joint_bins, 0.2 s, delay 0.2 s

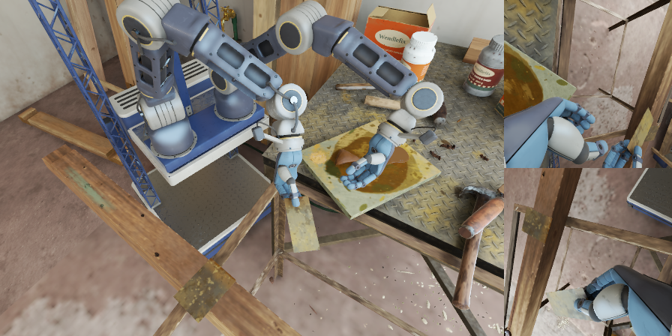R joints 11 22 37 109 -70 51 -97, 740 -99 139, 90 -39 -21, -28 -14 -95, 0, tips 13 33 104, 17 43 105, 3 41 105, -10 38 102. L joints 7 45 -1 65 47 87 55, 778 40 145, -22 -97 -9, -15 -6 99, 30, tips 13 -18 104, 18 -60 105, 4 -61 105, -10 -61 102. Torso joints 369. Camera 981 -374 679, -53 38 -76, 64 77 -6

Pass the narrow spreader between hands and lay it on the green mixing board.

135 117 132 139 128 105 115 0 128 128 128 128 128 128 128 128 128 128 128 128 128 131 131 130 135 132 139 96 128 128 128 128 128 128 128 128 128 128 128 128 128
